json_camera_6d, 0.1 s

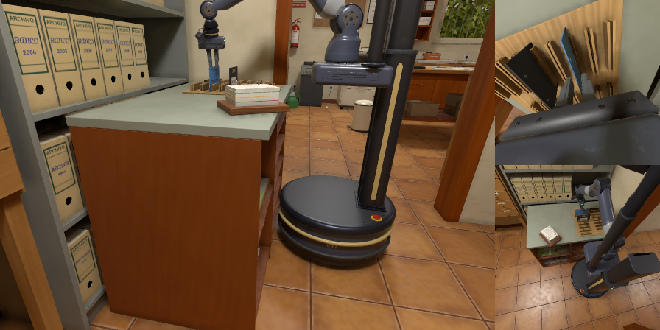R -154 -455 1298, 3 83 56, -98 -9 18, 18. Base. Camera 968, 1 -93 -38
{"arm": {"position": [-0.154, -0.455, 1.298], "rotation": [-0.197, 0.552, -0.810, -0.980, -0.088, 0.178], "gripper": 0.018}, "base": [0.000, 0.000, 0.000]}

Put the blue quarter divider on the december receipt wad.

{"arm": {"position": [-0.154, -0.447, 1.301], "rotation": [-0.196, 0.553, -0.810, -0.980, -0.087, 0.178], "gripper": 0.012}, "base": [0.000, 0.000, 0.000]}
